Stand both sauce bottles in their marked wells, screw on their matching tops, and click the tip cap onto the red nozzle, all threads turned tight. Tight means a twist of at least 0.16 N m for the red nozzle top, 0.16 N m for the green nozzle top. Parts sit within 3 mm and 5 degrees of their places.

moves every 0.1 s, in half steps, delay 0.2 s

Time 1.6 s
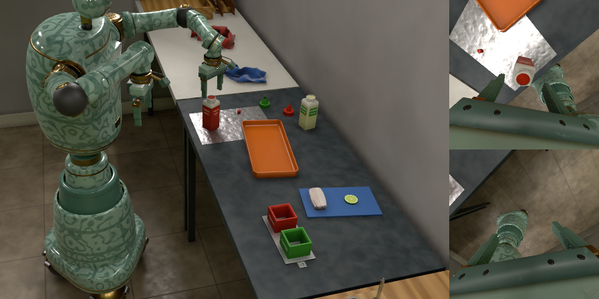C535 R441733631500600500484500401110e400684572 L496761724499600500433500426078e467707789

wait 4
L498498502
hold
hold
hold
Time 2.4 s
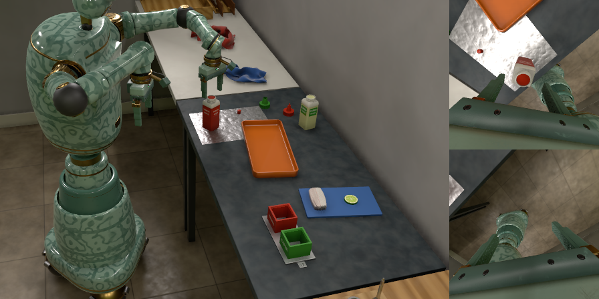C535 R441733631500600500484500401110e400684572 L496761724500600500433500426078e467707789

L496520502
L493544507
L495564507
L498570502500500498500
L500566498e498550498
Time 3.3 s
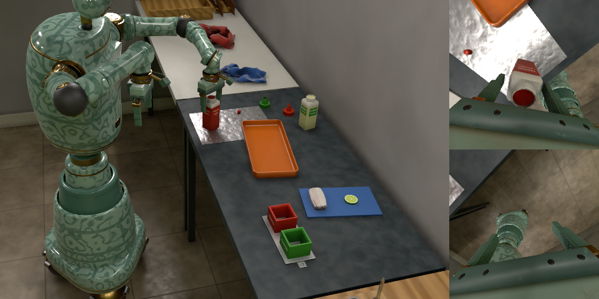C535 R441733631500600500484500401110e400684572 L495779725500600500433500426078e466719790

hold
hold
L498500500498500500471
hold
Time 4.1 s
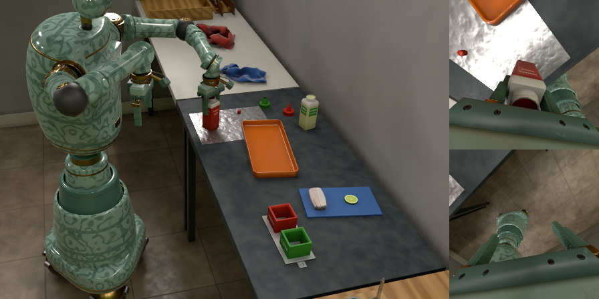C535 R441733631500600500484500401110e400684572 L495783725500600500433500426053e465721790

L502478500
L506454499
L522428495
L537416491
L541422489
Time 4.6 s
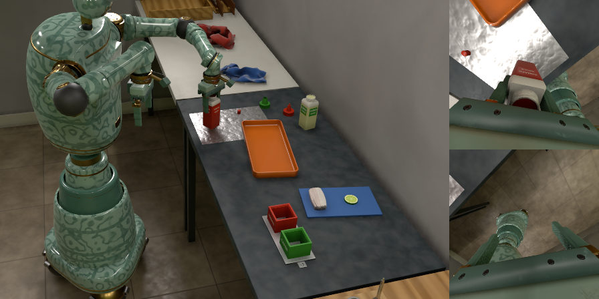C535 R441733631500600500484500401110e400684572 L496778725500600500433500426053e466719790

L533440492
L520462496
R498498500 L510476499
hold
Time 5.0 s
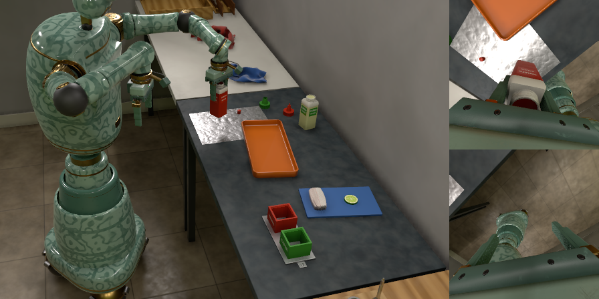C535 R441733631500600500484500401110e400684572 L504764723500600500433500426053e468710785

hold
hold
hold
hold
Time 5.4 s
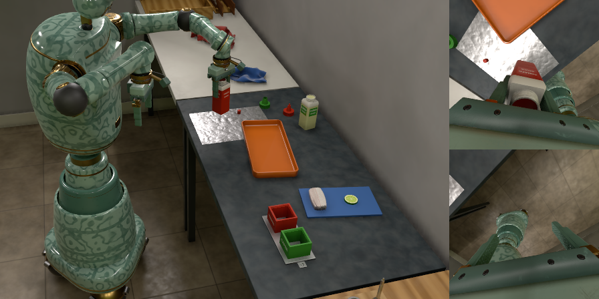C535 R441733631500600500484500401110e400684572 L505761723500600500433500426053e468709784

B501499499
B503499498
B505498496
B507496494
B509495492
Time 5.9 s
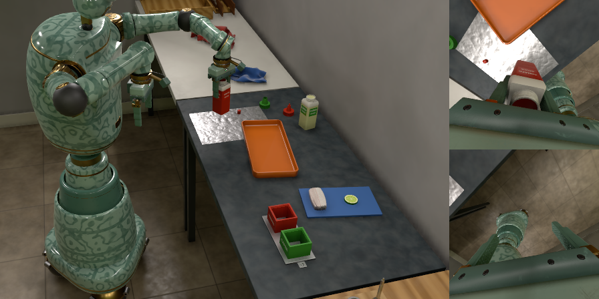C535 R441733630500600500483500401110e400684572 L506761722500600500433500426053e469709784

B511494491
B512493489
B514491488
B516491486
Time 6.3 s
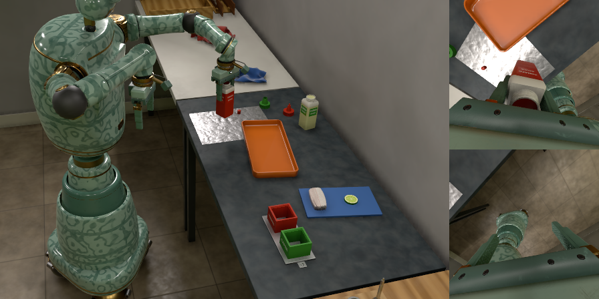C535 R443733626500600500481500402110e401684569 L510761716500600500431500427053e474709779

L500496498 B518490485
B519489484
B521488482
B522487481
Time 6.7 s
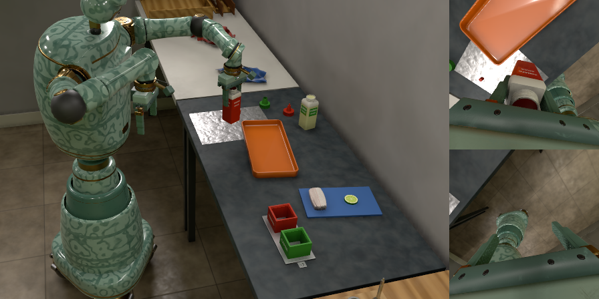C535 R446733618500600500477500403110e401684562 L516761704500600500428500430053e483709770

B523487480
B524486479
B525485478
B526485477
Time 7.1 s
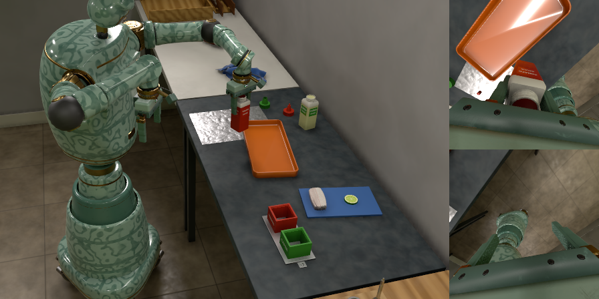C535 R450733606500600500471500404110e402684554 L524761689500600500424500434053e494709757

B527485477
B528484476
B528483476
B528483476
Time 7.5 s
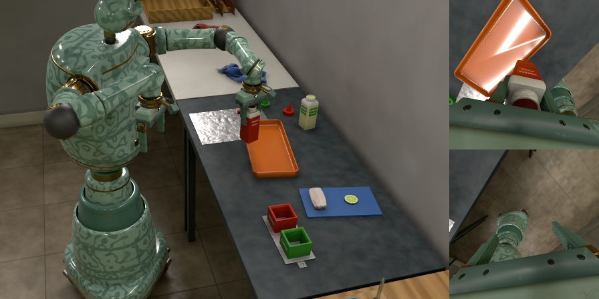C535 R453733593500600500465500406110e401684544 L533761670500600500420500440053e507709740

B529484475
B529484475
B528484475
B528483476
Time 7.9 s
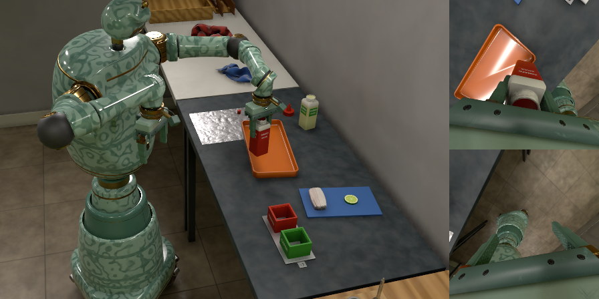C535 R455733578500600500458500409110e400684533 L541761650500600500416500446053e520709721

L496496501 B528483476
B527484477
B527485477
B526485477
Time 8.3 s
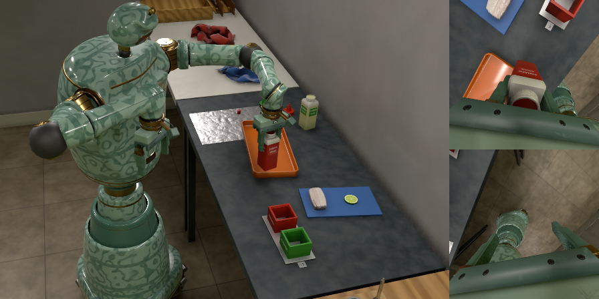C535 R456733563500600500452500412110e399684522 L547761628500600500412500452053e531709702

B525486478
B524486479
B523487481
B521488482
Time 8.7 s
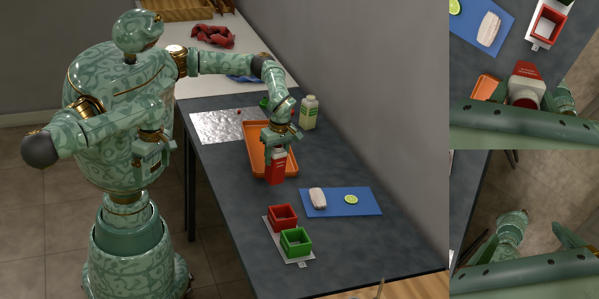C535 R457733550500600500446500416110e396684513 L551761609500600500409500458053e541709683

B520489483
B519489484
B517490485
B515491486
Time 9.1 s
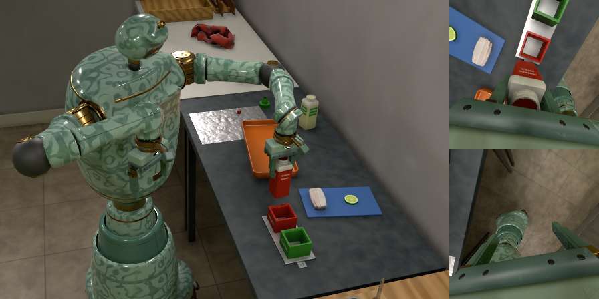C535 R456733538500600500442500419110e393684503 L554761591500600500407500463053e549709663

B514492488
B512493490
B510495492
B508496493
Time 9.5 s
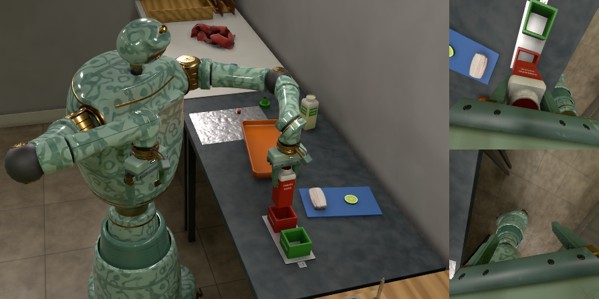C535 R456733530500600500439500421110e391684498 L555761580500600500406500466053e552709652

B506497495
B504498497
hold
hold
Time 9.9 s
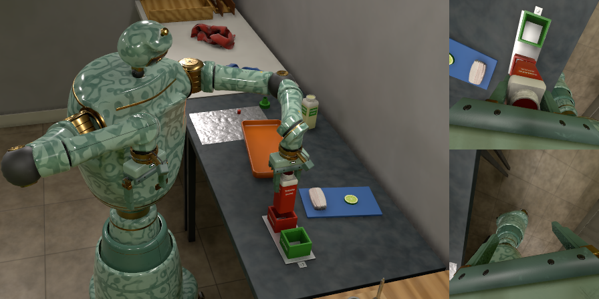C535 R455733527500600500437500422110e391684496 L556761576500600500405500468053e554709648

hold
hold
hold
L507498505500504500500
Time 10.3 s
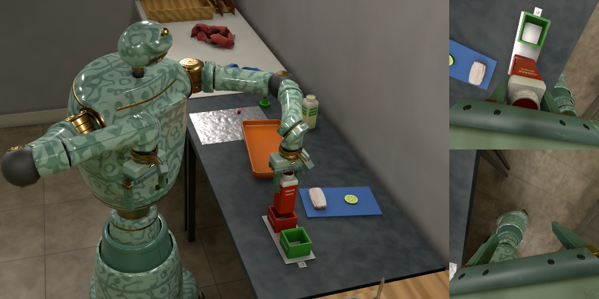C535 R455733527500600500437500422110e391684496 L556761576500600500405500468053e554709647

L513498508500510500500
L511504509
L502508504
L498506500
hold
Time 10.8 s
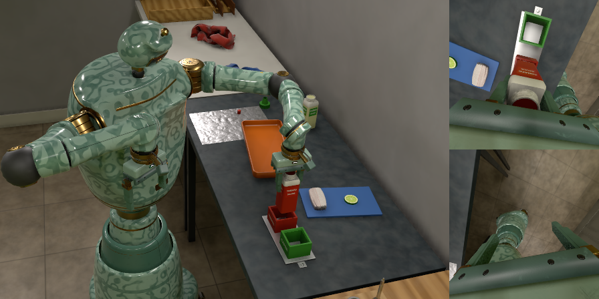C535 R455733527500600500437500422110e391684496 L558762577500600500404500472053e554709649

hold
hold
hold
L493512509
L488530514
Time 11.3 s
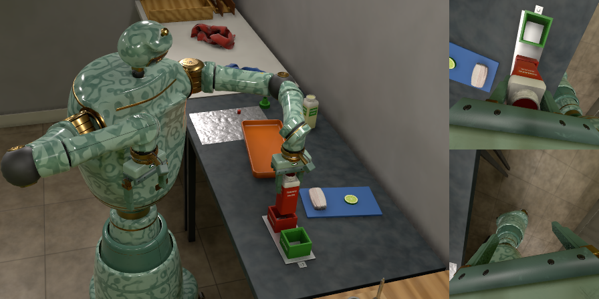C535 R455733527500600500437500422110e391684496 L558763577500600500404500472053e554710649

L490550513
L497558504498500500500
L498556500
L500544500
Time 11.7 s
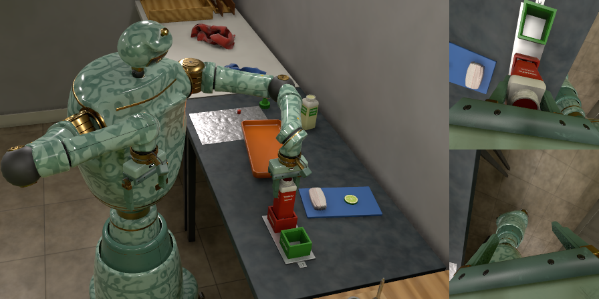C535 R455733527500600500437500422110e391684496 L556771579500600499404500472053e555714651

L498530502
L498518502
L500506500
hold
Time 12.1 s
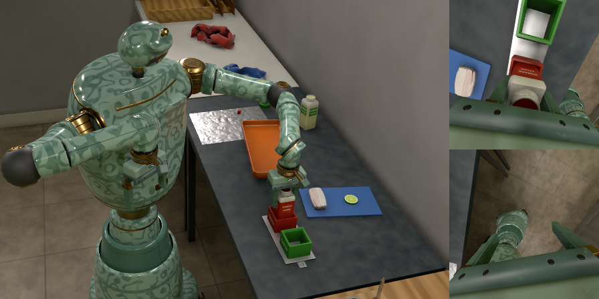C535 R455733527500600500437500422110e391684496 L556780579500600499404500472053e554720651

hold
L498500500500498498521
hold
L498500500498500500500
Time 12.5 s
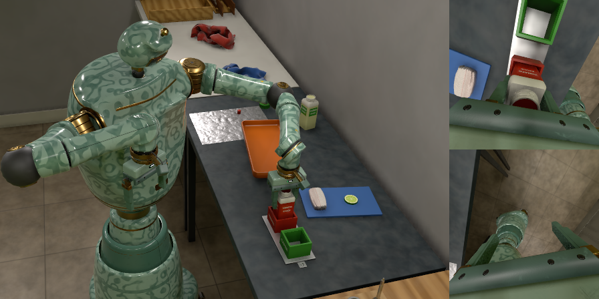C535 R455733527500600500437500422110e391684496 L556781579500600499404500472053e554720651

hold
L500500502
hold
hold
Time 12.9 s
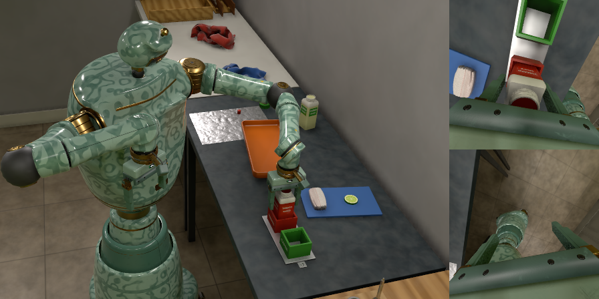C535 R455733527500600500437500422110e391684496 L556781579500600499404500472074e554721651

L500476500
L500450500
L498422500
L497410504
L497422523
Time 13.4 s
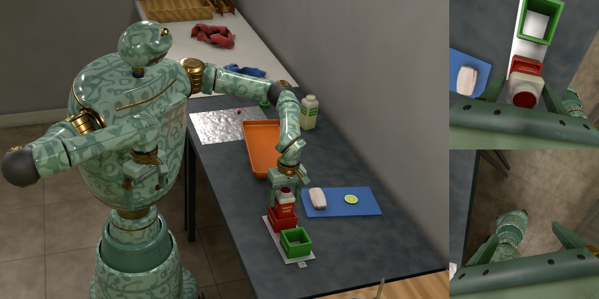C535 R455733527500600500437500422110e391684496 L556776579500600498404500472074e554718651

L496448545502498500500
L500470581502496500500
L506480608500494500500
L510488628
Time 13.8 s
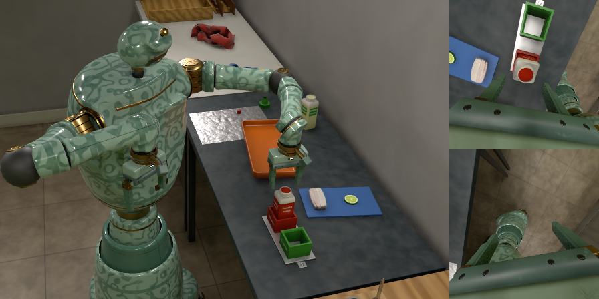C535 R455733527500600500437500422110e391684496 L555760585501600499404500471074e556708660

L513492633502496500500
L517496631502494502500
L521496630502494502503
L522498630502494502500
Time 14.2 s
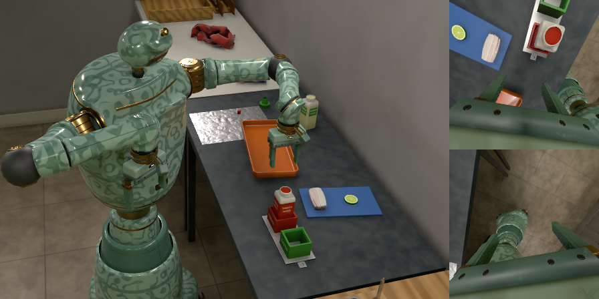C535 R455733527500600500437500422110e391684496 L557758607501600498405500468074e554707680

L524498630502494500500
L528498629502494500500
L530498629
L532498629502496502500
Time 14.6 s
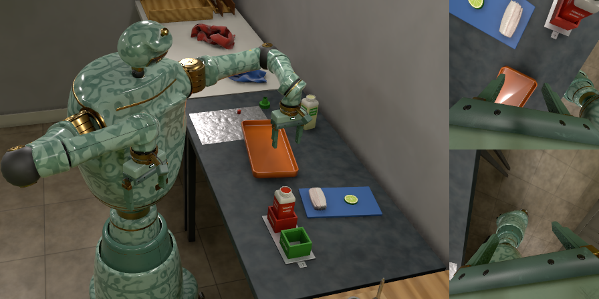C535 R455733527500600500437500422110e391684496 L561757634501600498407500464077e544708704

L534498629502494500500
L536498628502494500500
L538500626502494500500
L542500626502494500500
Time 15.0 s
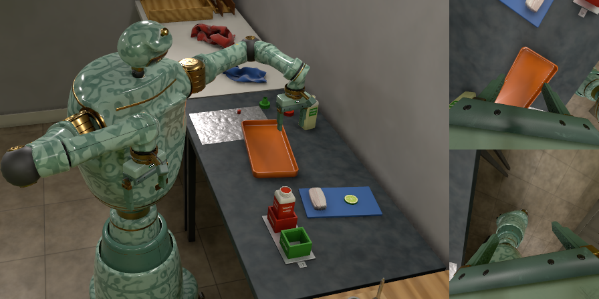C535 R455733527500600500437500422110e391684496 L568756660500600498408500461077e530710722

L544498625504494499500e463508527
L546498625504496499500e472510518
L548500623502496500500e483506510
L550502623502494500500e493504505
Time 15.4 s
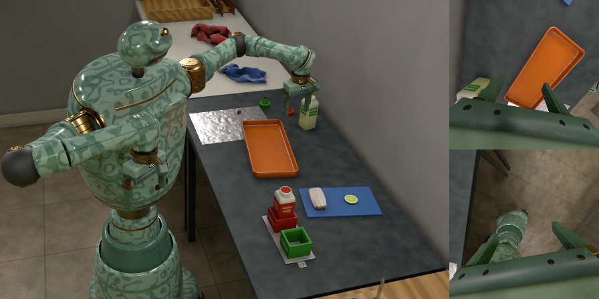C535 R455733527500600500437500422110e391684496 L576756686500600499410500457077e519710730

L552502620502494500500e506504497
L555504620502494500500e519502488
L556508612502494498500
L551516586
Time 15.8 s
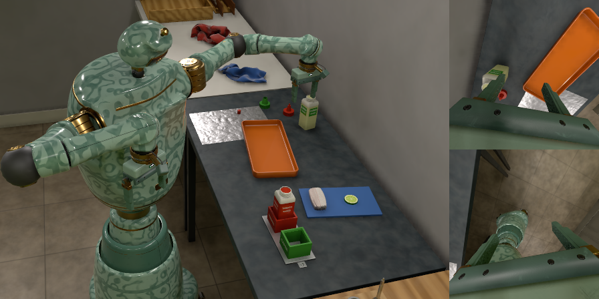C535 R455733527500600500437500422110e391684496 L586756711500600499411499454077e517712731

L540522561504498498500
L524520531
L510518513
L502510504502498500500
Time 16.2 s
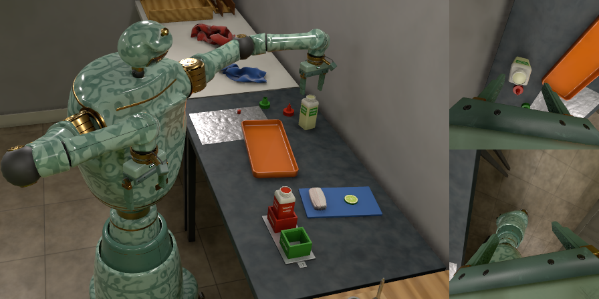C535 R455733527500600500437500422110e391684496 L596759730500600499413499451077e524711726

hold
hold
hold
hold
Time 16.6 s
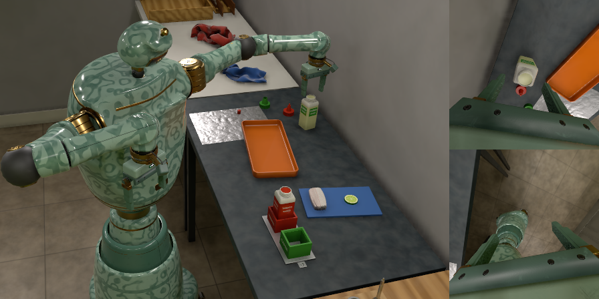C535 R455733527500600500437500422110e391684496 L597762732500600500413500451077e525711725

hold
L496522499500502500500
L494546497
L494562499500502500500
L498566500500504500500
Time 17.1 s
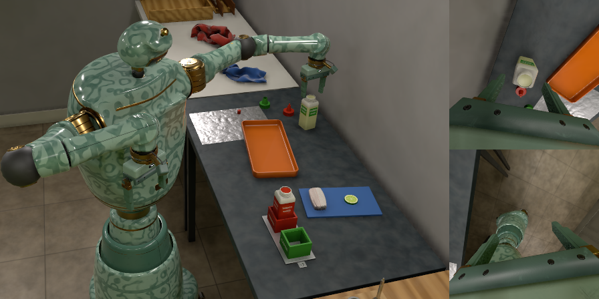C535 R455733527500600500437500422110e391684496 L596766731500600500413500451077e525711726

L500564500
L500552500
L500536500500500498500
L500522500
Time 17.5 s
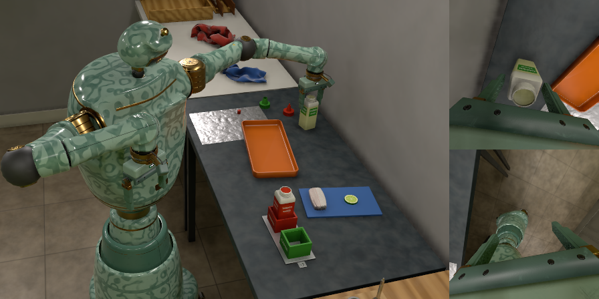C535 R455733527500600500437500422110e391684496 L596778731500600500412500453077e525712725

L500510500
hold
hold
L498498500500500500472
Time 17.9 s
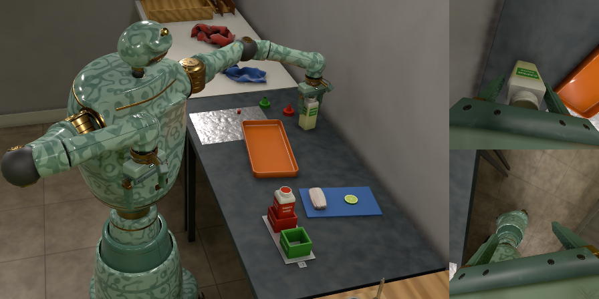C535 R455733527500600500437500422110e391684496 L596783731500600500412500453077e526712725

hold
hold
hold
hold
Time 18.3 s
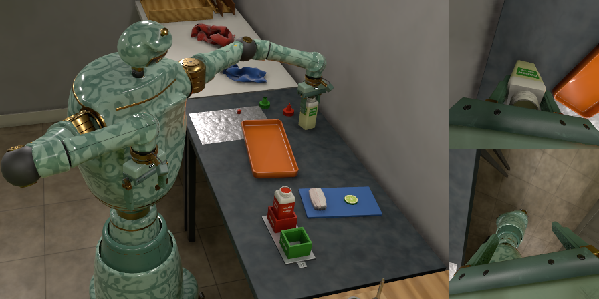C535 R455733527500600500437500422110e391684496 L596783731500600500412500453053e526712725

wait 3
L500500498
hold
hold
L504478498
L511454491
L523434471500502500500
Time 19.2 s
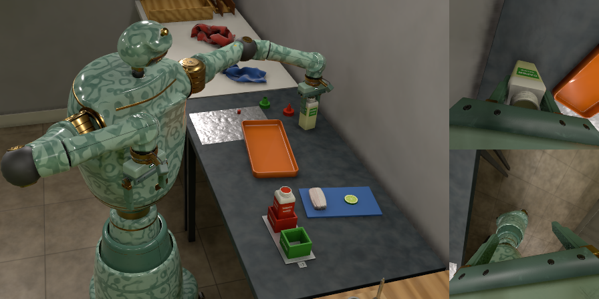C535 R455733527500600500437500422110e391684496 L596782731500600500412500453053e526712725

L536426447500504500500
L543434426
L543450412500502500500
L538464402500504500500
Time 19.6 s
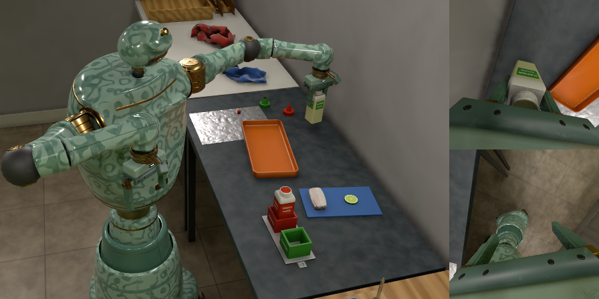C535 R455733527500600500437500422110e391684496 L603768721500600500411500454053e531711720

L533472397
L529476394500504498500e537486457
L525480392e536484453
L519482393498504500500e532484452
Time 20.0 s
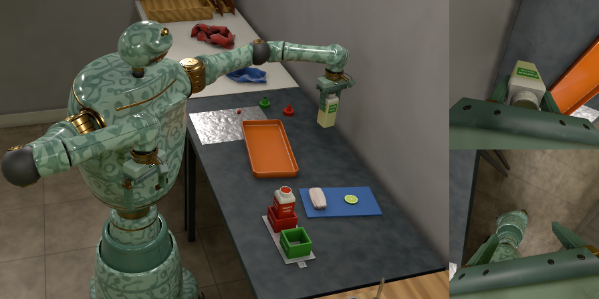C535 R455733527500600500437500422110e391684496 L610763703500600500410500456053e538710713

L514488391
L511490392500504500500
L506490388
L502492389500504500500
